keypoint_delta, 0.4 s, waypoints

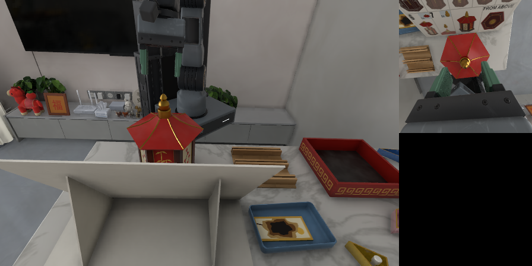R -81 146 468, -4 95 -30, -99 -7 -10, 61. Base. Camera 462, 2 56 83, 100 -4 0

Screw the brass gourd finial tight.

R503473514524488454459471452 B500500500
